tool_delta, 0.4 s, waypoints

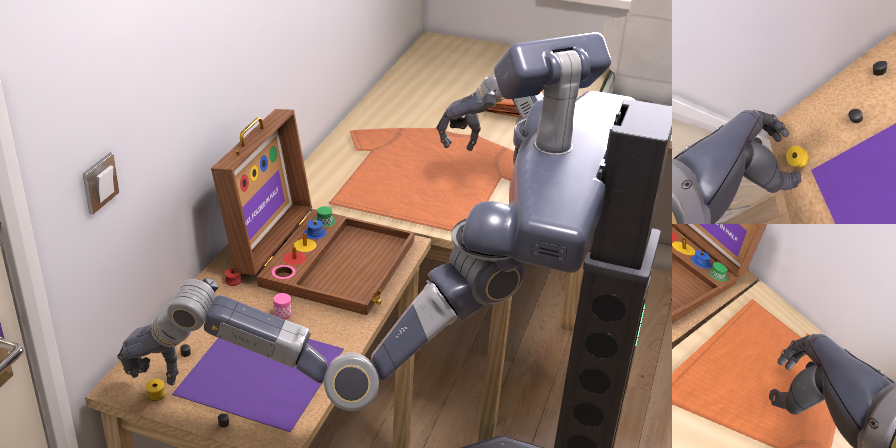R 296 1116 2066, 0 100 0, -92 0 40, 40, tips 15 19 124, 24 74 125, 6 75 125, -10 40 66, -22 39 60. L -346 1215 1349, 1 100 0, 92 -1 -40, 58, tips 15 -10 125, 24 -83 125, 6 -83 126, -10 -41 66, -21 -40 59. Base. Camera 2030, 0 55 84, 100 0 0

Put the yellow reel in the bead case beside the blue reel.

R499500501500500500499t500500500i500500500m500500500r500500500l501500500 L501500508500500500494t500495500i500505500m500505500r500500499l500500500 B500500500
